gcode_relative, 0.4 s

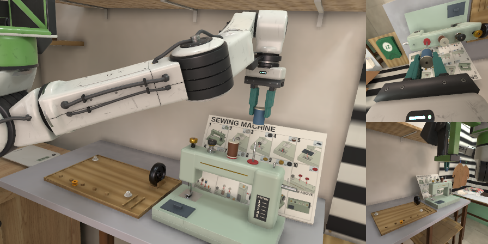R 879 -264 364, 0 0 -100, -12 99 0, 31. Base. Camera 126 -556 540, 78 57 -27, 60 -79 6

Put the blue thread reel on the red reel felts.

G91 G1 X-0.7 Y0.4 Z-21.5 A0.0 B0.0 C0.0 S21.4
